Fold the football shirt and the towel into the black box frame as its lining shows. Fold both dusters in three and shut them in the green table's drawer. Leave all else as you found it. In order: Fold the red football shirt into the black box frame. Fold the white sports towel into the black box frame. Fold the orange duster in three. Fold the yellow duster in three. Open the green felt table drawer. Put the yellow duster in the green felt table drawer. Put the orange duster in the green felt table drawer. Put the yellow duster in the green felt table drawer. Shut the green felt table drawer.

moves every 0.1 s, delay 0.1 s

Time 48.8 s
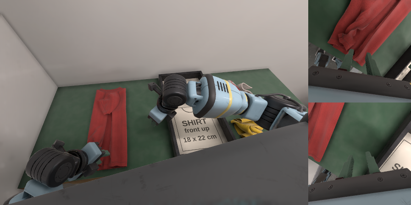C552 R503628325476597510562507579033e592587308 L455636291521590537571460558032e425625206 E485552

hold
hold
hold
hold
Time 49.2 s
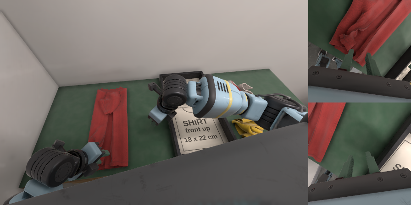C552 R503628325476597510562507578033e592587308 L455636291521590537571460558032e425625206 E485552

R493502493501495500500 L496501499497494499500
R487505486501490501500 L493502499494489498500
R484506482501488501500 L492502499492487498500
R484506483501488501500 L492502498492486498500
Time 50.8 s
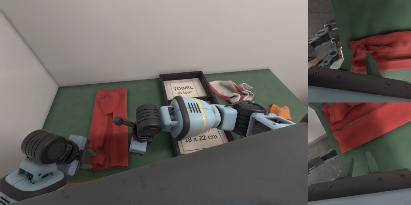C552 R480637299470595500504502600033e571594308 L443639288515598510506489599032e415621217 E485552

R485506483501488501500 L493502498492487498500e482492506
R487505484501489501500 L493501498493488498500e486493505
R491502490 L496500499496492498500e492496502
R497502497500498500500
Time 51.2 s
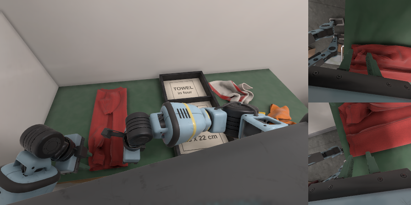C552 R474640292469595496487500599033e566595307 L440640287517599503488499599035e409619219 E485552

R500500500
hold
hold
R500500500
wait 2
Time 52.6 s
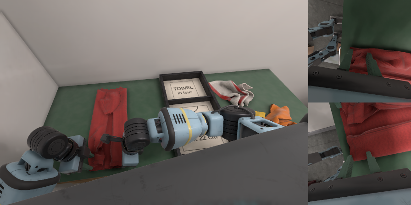C552 R473645292469595496486500599035e566597306 L441646288517598502487500599032e406617218 E485552

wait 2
R500501500
R500502500 L500501500
R500503500 L500503500500500500503
R500504500500500500497 L500504500
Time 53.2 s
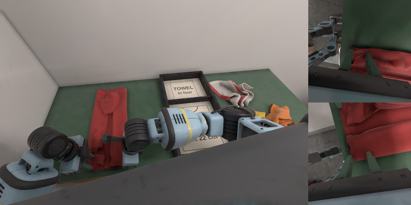C552 R473646292469595496486500599036e566597306 L441646288517598502487500599034e407618218 E485552

R500504500500500500496 L500504500500500500497
R500504500 L500503500
R500504500500500500503 L500503500
R500504500 L500503500
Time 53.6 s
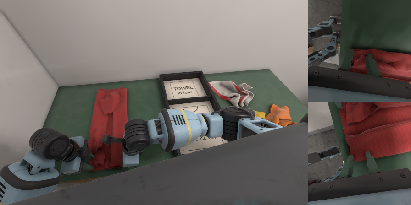C552 R473647292469595496486500599032e566598305 L441647288517598502487500599032e407618218 E485552

R500503500 L500503500
R500504500 L500503500
L500503500
L500503500500500500503
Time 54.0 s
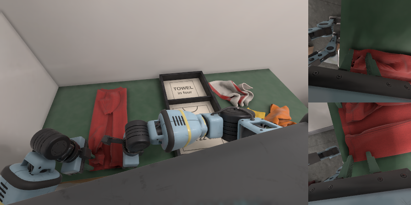C552 R473648292469595496486500599034e566598305 L441649288517598503486500599032e407618217 E485552

L500503500500500500503
R500503500 L500503500499500500503
L500503500
hold
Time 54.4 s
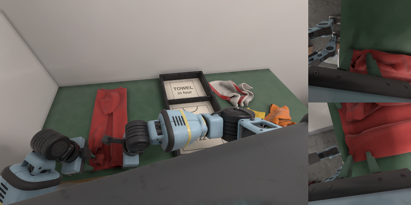C552 R473648292469595496486500599034e566598305 L441649288517598503486500599034e407618217 E485552

hold
hold
R500503501499500500497 L500503500500500500496
L500503501
R500503501500500500495 L500502501499500500495
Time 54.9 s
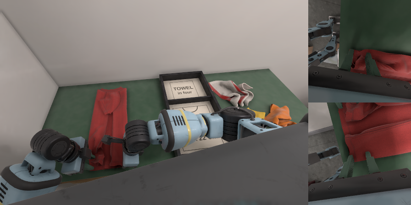C552 R473648292469595496486500599031e566598305 L441649288518598503486499599031e407618217 E485552

L500503501
R500503501499500499496 L500503501499500500496
R500503502 L500503501
R500503502500500500496 L500503501499500500496
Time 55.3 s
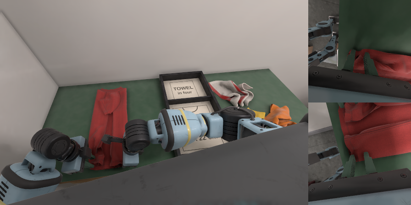C552 R472648293469595496486500599023e566598305 L441649289518598503486500599023e407618218 E485552

R500503502 L500503501
R500503501500500500496 L500503501499500500495
R500503502
R500503502499500499495 L500503501500501500496
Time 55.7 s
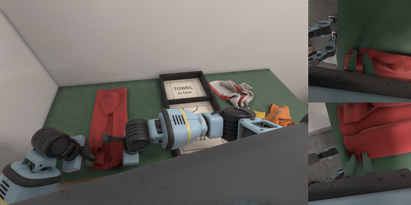C552 R472648294469595496486499599016e566598305 L441649290518598503486500599015e407618219 E485552

L500503502
R500504501500500500497 L500503501499500501497
R500504502500500500500 L500503501
R501503502500500500497 L500503501499500500497
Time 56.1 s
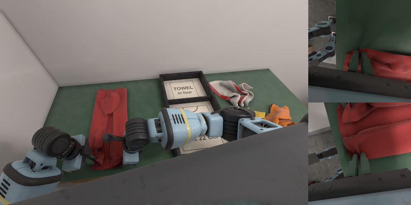C552 R472648294469595496486500599007e566598306 L441649290517599503486500599008e407618219 E485552

R500504502 L500503502
R500504502 L500503502500500500500
R500504503
hold
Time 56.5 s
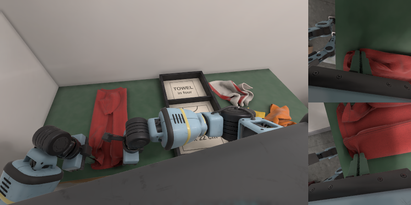C552 R472648295469595496486500599003e566598306 L441649291517598503487500599003e407618220 E485552

R500503503 L500504502
hold
L500503501
R500504502
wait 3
R500493506503501500500 L499493505503499501500e492495502
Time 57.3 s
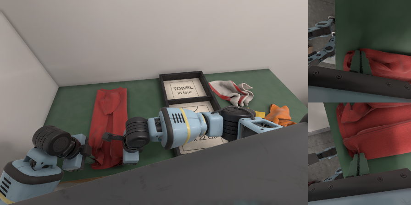C552 R472648295469595496486500599003e566598306 L441649291517598503487500599003e407618220 E485552

R499483510507501500500 L498482509507499502500e484491504
R498477511508501500500 L498476511509500502500e481488507
R499477510507502500500 L499477510508500501500e482488508
R499476511507501501500 L498476511508499501500e488491509
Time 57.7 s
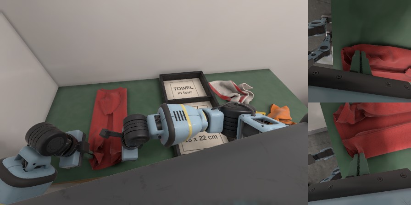C552 R472639299469595506488490599003e565594308 L440640295515598514486488598003e400613222 E485552

R498477513507501501500 L498477513508499502500e494493509
R500510496497500499500 L500500501500500500500
hold
hold
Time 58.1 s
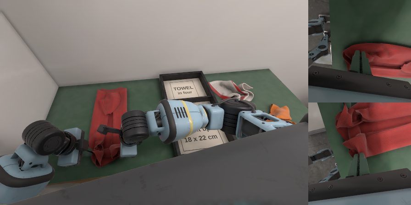C552 R472639299469595506489490599003e565594308 L440639295514598514486488598003e400613223 E485552

hold
hold
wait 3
Le507505498
Le517511496
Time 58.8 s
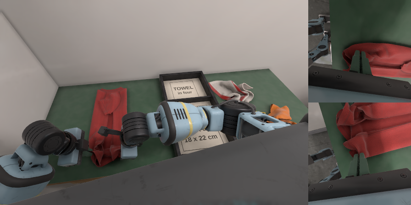C552 R472639299469595507489489599003e565594309 L440639295514598514486488598003e401614223 E485552

Le523513495
Le522512496
hold
hold
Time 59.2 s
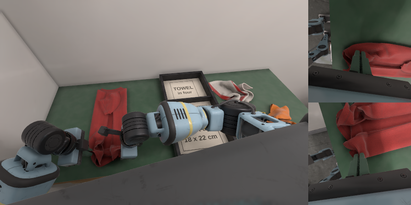C552 R472639299469595507489489599003e565594309 L440639295515598514486488598003e408618222 E485552

hold
hold
R500500505504501501500 L499500505505499502500e494498498
R499501511508501502500 L498501511509499504500e487495497
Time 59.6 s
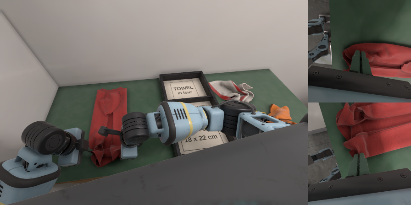C552 R472639300468594509489487599003e565594308 L440639296513598517485485598003e408618221 E485552

R499501513509501502500 L498501513510499505500e490495497
R499500513509501502500 L498500513511499505500e496498495
R499501513509501502500 L498500512511499505500
R500501512508501501500 L498501511510499504500
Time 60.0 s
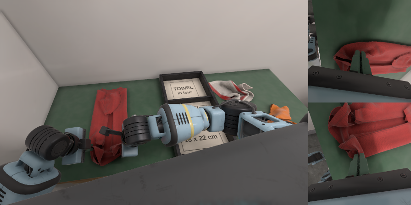C552 R471639306465591522491473596003e566593309 L439639301505594532486469594003e405617219 E485552

R500500507505501501500 L498500507506499503500
hold
hold
L501500500
hold
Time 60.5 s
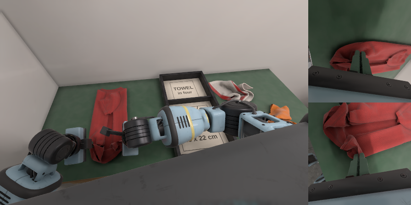C552 R471639308465590526492469595003e566594309 L439639303503593537486463592003e406617218 E485552

hold
Le509505497
Le520510495
Le525512494
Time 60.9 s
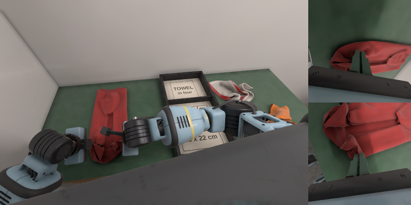C552 R471639308465590526492469595003e566594309 L439639303503593537486463592003e410619217 E485552

Le523510496
hold
hold
hold
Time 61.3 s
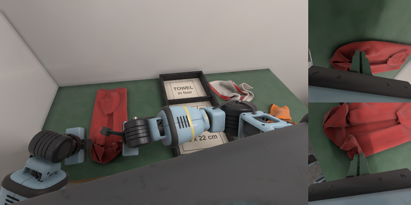C552 R471639308465590526492469595003e566594309 L439639303503593537486463592003e416622216 E485552

hold
R499492510503500500500 L498492510504500500500
R498484520506501500500 L496484519507501500500
R497481524506501500500 L495480523508502501500
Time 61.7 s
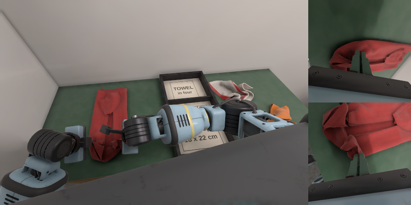C552 R471635312465588531493465593003e566592310 L438636307503591542486458590003e415621219 E485552

R497482523506501500500 L495480523507501501500
R497480523506501501500 L496480523508501501500
R497481523506501501500 L496481523508501501500
R497481524506501500500 L495481524506501501500
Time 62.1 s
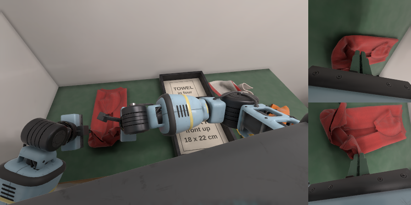C552 R469627322464585539494457590003e565587313 L436627317502585552489448585003e415620225 E485552

R496481526505501500500 L495481526504501501500
R496481527504501500500e497484509 L495481526503501502500
R497482526504501500500 L495481526503501502500
R497481527504501500500 L495480526504501502500
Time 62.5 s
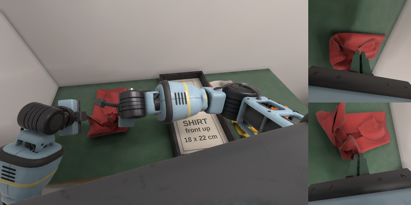C552 R468619333465582545496451587003e563581316 L434619329501583557492444582003e414616236 E485552

R497482524504501500500 L496482524503501501500
R498488515 L498489515502501501500
L499496505e496496504
hold
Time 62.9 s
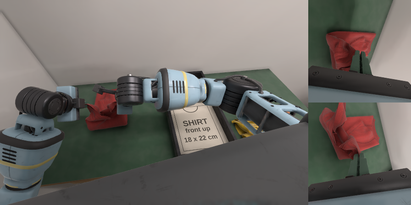C552 R467614340466581548496448585003e562578318 L432614335500581559494441581003e414613242 E485552

hold
R500501500
hold
hold
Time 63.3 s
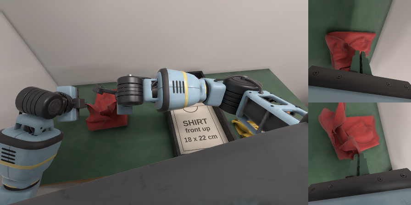C552 R467614340466581548497448585003e562578318 L432614335500581559494441581003e413613242 E485552

hold
hold
hold
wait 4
R500501509 L495501509
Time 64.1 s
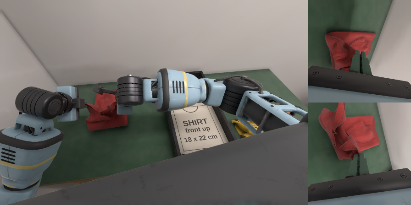C552 R467614340466581548497448585003e562578318 L432614335500581559494441581003e413613242 E485552

R499501518501500499500 L490502517
R499502523 L489502520500500501500
R499502522 L489502520
R500502521500501499500 L489501519500499501500
